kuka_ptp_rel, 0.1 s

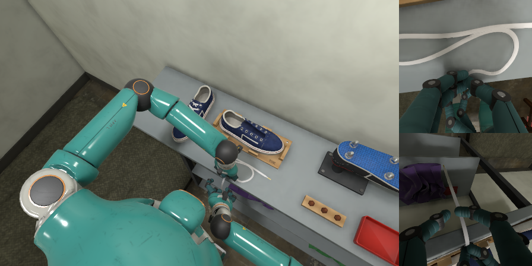R joints 33 36 -77 124 -4 -69 -1, 306 -3 744, 55 38 -74, -22 92 32, 32, tips 0 -34 145, 12 -8 133, -12 38 146. L joints 88 27 -95 101 -102 68 -7, 357 -7 796, 0 -1 -100, -19 -98 0, 0, tips 0 5 144, 12 -3 146, -12 -3 145. Torso joints 484. Base. Camera 144 -131 1693, 31 31 -90, 54 -84 -10

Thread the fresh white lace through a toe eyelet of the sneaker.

R: PTP_REL {A1 0.39, A2 -0.72, A3 0.16, A4 -0.93, A5 0.36, A6 0.15, A7 -0.12}
